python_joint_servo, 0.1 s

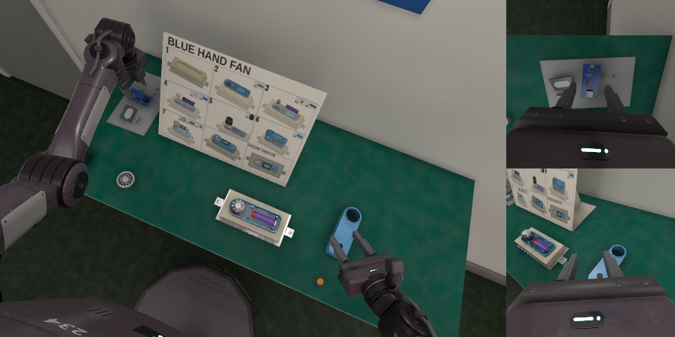R joints 44 99 -95 124 9 4 -117, 414 -292 119, 67 47 -57, 58 -82 0, 48. L joints 37 14 6 57 0 -93 -109, 619 414 63, 2 14 -99, 99 -10 0, 54. Torso joints 731. Base. Camera 227 -87 776, 38 9 -92, 38 -92 6
right.servo_j([0.772, 1.725, -1.663, 2.164, 0.159, 0.062, -2.043])
right.gripper.move(0.048)
left.servo_j([0.651, 0.251, 0.112, 0.997, -0.002, -1.624, -1.910])
left.gripper.move(0.054)
torso.move(0.731)
base.move(0.000, 0.000, 0.000)

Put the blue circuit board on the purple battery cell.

left.servo_j([0.653, 0.267, 0.086, 0.982, -0.001, -1.605, -1.901])
